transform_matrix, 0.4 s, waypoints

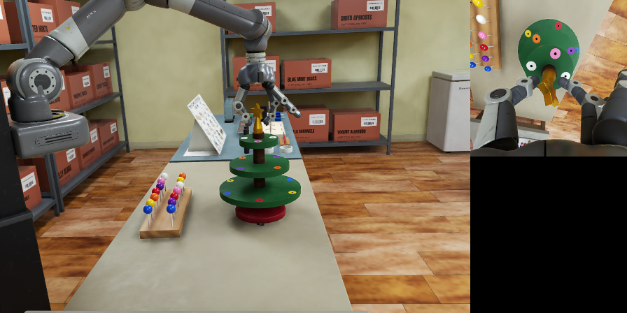R 605 -316 323, 0 0 -100, 84 -54 0, 36, tips 0 -31 176, 30 125 157, 0 29 178, -30 123 158. Base. Camera -308 -1205 580, 65 71 -28, 73 -68 -4
matrix: 0.536 0.844 0.001 0.605 0.844 -0.536 -0.001 -0.316 -0.001 0.001 -1.000 0.323; gripper: 0.036; thumb: 0.000 -0.031 0.176; index: 0.030 0.125 0.157; middle: 0.000 0.029 0.178; ring: -0.030 0.123 0.158
base: 0.000 0.000 0.000

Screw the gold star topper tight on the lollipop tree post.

matrix: 0.359 0.933 -0.005 0.605 0.933 -0.359 -0.004 -0.316 -0.006 -0.003 -1.000 0.358; thumb: 0.000 -0.030 0.176; middle: 0.000 0.028 0.178; ring: -0.030 0.125 0.157
